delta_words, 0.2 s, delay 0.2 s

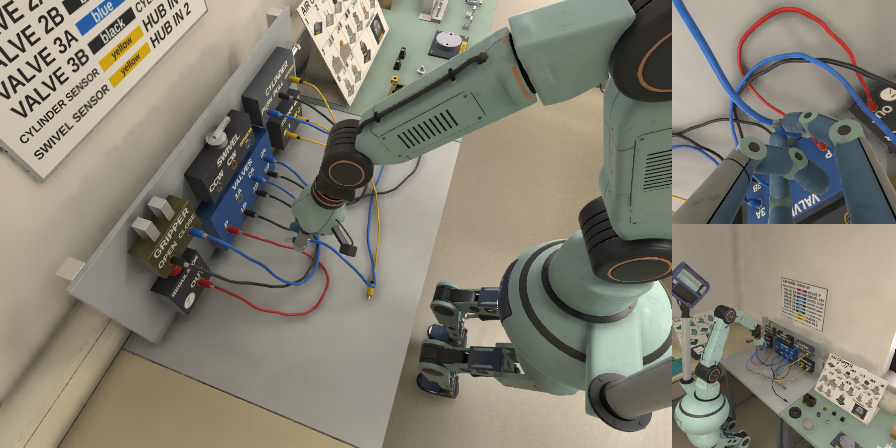R -58 640 350, -32 95 -2, -95 -32 -4, 17, tips 0 28 101, 11 1 143, -11 0 143. Base. Camera 787, 1 86 51, 100 -1 0

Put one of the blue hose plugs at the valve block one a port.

R left 57 down 5 away 69 cw 18 close 4t500500500i481498489m519498489 B500500500
